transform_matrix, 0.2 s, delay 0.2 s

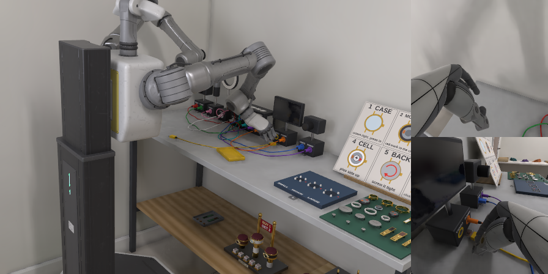R 709 -114 26, 54 0 -84, 0 -100 0, 0, tips 19 45 122, 19 57 124, 6 47 77, -11 44 68. L 453 322 193, 44 37 -82, 65 -76 1, 17, tips 16 -28 123, 17 -74 124, 7 -47 80, -11 -43 71. Base. Camera -717 -1392 655, 60 73 -32, 78 -62 6
right matrix: 0.840 -0.001 0.542 0.709 0.000 -1.000 -0.002 -0.114 0.542 0.001 -0.840 0.026; gripper: 0.000; thumb: 0.019 0.045 0.122; index: 0.019 0.057 0.124; middle: 0.006 0.047 0.077; ring: -0.011 0.044 0.068
left matrix: 0.621 0.645 0.445 0.453 0.529 -0.764 0.370 0.322 0.579 0.005 -0.816 0.193; gripper: 0.017; thumb: 0.016 -0.028 0.123; index: 0.017 -0.074 0.124; middle: 0.007 -0.047 0.080; ring: -0.011 -0.043 0.071
base: 0.000 0.000 0.000

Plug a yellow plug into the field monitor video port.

right matrix: 0.840 -0.001 0.542 0.721 0.000 -1.000 -0.001 -0.114 0.542 0.001 -0.840 0.028; thumb: 0.019 0.049 0.121; index: 0.019 0.055 0.122; middle: 0.006 0.047 0.074; ring: -0.011 0.044 0.066
left matrix: 0.621 0.645 0.445 0.453 0.528 -0.764 0.371 0.322 0.579 0.004 -0.815 0.193; gripper: 0.016; thumb: 0.017 -0.029 0.123; index: 0.018 -0.074 0.124; ring: -0.011 -0.043 0.070
